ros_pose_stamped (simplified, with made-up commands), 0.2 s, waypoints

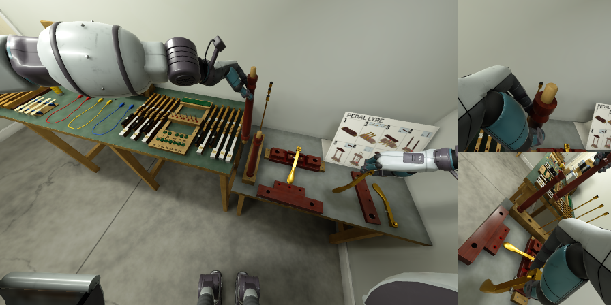R 465 -530 272, 28 -6 -96, 32 95 4, 8, tips 22 36 153, 24 74 155, 9 56 79. L 658 -53 477, -6 -73 -68, -100 7 1, 10, tips 21 -38 153, 23 -79 154, 9 -56 79. Base. Camera 155 2 790, 59 2 -81, 3 -100 0
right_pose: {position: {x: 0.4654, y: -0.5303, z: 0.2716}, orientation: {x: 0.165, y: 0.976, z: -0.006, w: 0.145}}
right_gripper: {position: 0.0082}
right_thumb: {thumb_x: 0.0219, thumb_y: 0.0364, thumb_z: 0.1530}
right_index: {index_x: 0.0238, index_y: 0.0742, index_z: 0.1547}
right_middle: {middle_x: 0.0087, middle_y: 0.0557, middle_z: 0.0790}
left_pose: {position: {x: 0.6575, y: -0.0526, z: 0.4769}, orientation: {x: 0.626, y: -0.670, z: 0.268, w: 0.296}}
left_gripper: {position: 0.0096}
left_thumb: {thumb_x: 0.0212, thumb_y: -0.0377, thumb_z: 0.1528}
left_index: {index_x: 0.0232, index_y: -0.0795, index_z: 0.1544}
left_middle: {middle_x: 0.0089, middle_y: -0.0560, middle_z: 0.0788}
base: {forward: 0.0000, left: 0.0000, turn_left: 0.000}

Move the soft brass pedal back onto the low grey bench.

right_pose: {position: {x: 0.4328, y: -0.5312, z: 0.2614}, orientation: {x: 0.165, y: 0.978, z: -0.005, w: 0.128}}
right_gripper: {position: 0.0000}
right_thumb: {thumb_x: 0.0242, thumb_y: 0.0614, thumb_z: 0.1450}
right_index: {index_x: 0.0279, index_y: 0.0507, index_z: 0.1455}
right_middle: {middle_x: 0.0087, middle_y: 0.0550, middle_z: 0.0796}
left_pose: {position: {x: 0.6571, y: -0.0522, z: 0.4779}, orientation: {x: 0.626, y: -0.670, z: 0.269, w: 0.296}}
left_gripper: {position: 0.0000}
left_thumb: {thumb_x: 0.0244, thumb_y: -0.0606, thumb_z: 0.1450}
left_index: {index_x: 0.0272, index_y: -0.0553, index_z: 0.1463}
left_middle: {middle_x: 0.0089, middle_y: -0.0561, middle_z: 0.0789}
base: {forward: 0.0001, left: -0.0001, turn_left: 0.000}
